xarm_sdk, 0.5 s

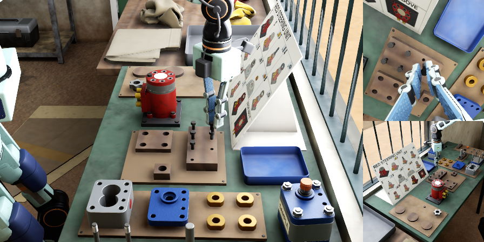R 575 -192 942, -1 0 -100, 49 -87 -1, 12. Base. Camera 314 -1095 1527, 16 83 -53, 98 -21 -2
arm.set_servo_cartesian([575.0, -191.8, 942.2, -179.6, 0.1, 29.5])
arm.set_gripper_position(72)
base.move(0.0, 0.0, 0.0)

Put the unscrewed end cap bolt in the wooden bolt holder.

arm.set_servo_cartesian([574.2, -190.7, 931.6, -179.7, 0.1, 29.7])
arm.set_gripper_position(43)
base.move(-0.1, 0.1, 0.0)
